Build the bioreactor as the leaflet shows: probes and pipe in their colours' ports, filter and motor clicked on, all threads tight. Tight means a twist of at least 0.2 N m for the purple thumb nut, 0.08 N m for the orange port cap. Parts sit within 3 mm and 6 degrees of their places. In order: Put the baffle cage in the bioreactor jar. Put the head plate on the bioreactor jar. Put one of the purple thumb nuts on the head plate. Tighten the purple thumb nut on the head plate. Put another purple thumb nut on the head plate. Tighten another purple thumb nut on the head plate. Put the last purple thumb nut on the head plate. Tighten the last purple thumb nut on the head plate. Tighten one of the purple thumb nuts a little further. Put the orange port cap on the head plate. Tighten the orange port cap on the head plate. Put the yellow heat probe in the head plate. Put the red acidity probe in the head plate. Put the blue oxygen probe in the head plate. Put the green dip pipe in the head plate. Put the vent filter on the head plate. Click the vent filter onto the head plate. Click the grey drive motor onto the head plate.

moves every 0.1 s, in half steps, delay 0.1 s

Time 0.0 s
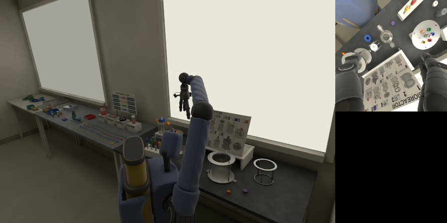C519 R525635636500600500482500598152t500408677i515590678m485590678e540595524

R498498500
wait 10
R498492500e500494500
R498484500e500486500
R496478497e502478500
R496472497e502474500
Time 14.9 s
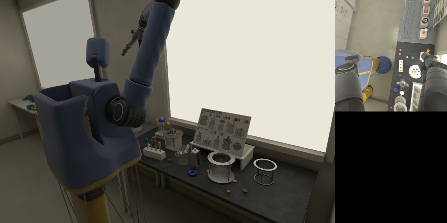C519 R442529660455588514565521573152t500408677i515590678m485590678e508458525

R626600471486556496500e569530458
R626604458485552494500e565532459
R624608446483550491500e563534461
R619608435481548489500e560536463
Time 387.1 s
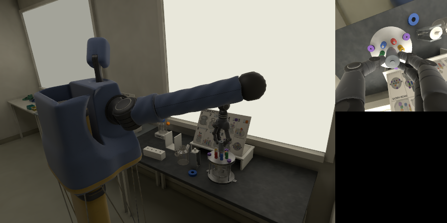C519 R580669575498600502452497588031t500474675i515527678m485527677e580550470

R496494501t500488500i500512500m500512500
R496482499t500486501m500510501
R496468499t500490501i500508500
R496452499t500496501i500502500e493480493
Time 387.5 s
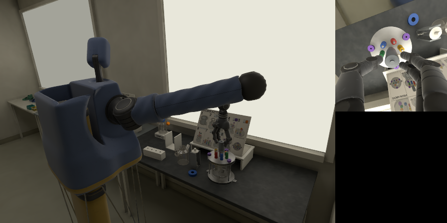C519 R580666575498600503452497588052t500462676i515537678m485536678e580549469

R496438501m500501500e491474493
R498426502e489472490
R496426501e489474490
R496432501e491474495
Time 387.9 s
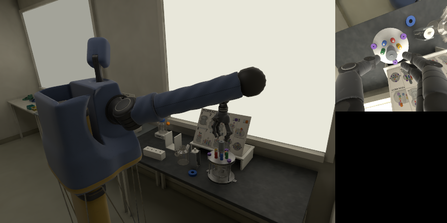C519 R579655575498600503452497588055t500460677i515538678m485538678e578544468

R498444502e488464498
R498456500e486458500
R496466499e490472500
R496478501e496488499
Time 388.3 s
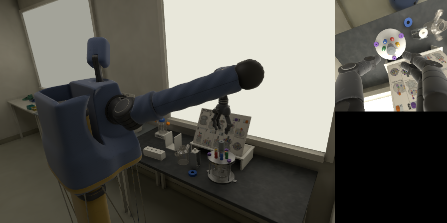C519 R579643575498600503452497588055t500460677i515538678m485538678e575535467

hold
R498498500
hold
hold
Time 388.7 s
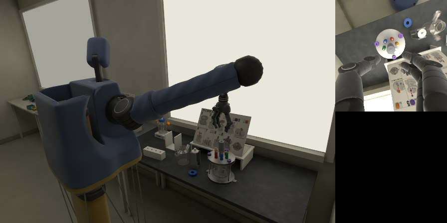C519 R580641575498600502452497588055t500460677i515538678m485538678e574533467

hold
hold
hold
hold
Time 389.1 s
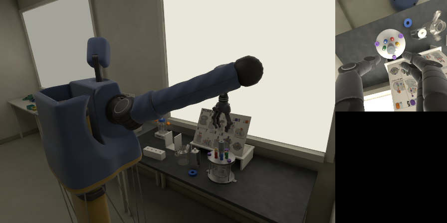C519 R580641575498600502452497588055t500460677i515538678m485538678e574533467

hold
hold
hold
hold
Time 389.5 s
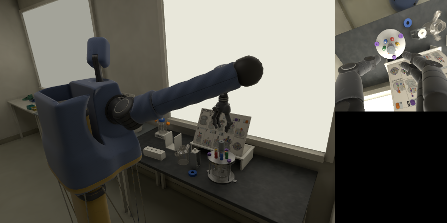C519 R580641575498600502452497588055t500460677i515538678m485538678e574533467

done
